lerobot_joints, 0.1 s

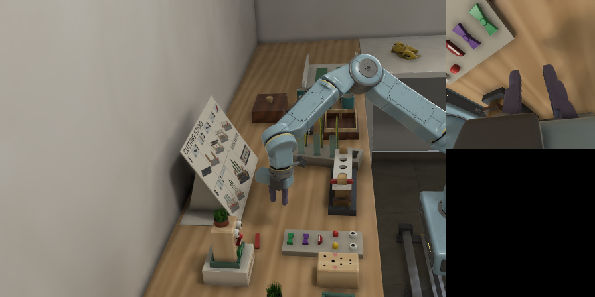R joints 17 49 56 89 -66 79 -41, 598 148 109, 0 -1 -100, 92 -39 0, 27. Torso joints 496. Camera 439 1421 959, 22 -86 -46, -98 -19 -11
{"j1.pos": 16.9, "j2.pos": 49.0, "j3.pos": 56.2, "j4.pos": 88.9, "j5.pos": -65.9, "j6.pos": 78.7, "j7.pos": -40.9, "grip.pos": 37, "t1.pos": 495.9}

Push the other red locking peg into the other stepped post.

{"j1.pos": 13.2, "j2.pos": 53.1, "j3.pos": 54.7, "j4.pos": 82.3, "j5.pos": -68.3, "j6.pos": 80.9, "j7.pos": -52.2, "grip.pos": 37, "t1.pos": 495.9}
